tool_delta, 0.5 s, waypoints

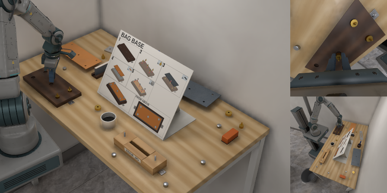R -413 1148 1604, -14 99 1, -5 0 -100, 16. Base. Camera 1202, 0 62 79, 100 0 0

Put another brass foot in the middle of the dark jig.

R497500521500500500484 B500500500
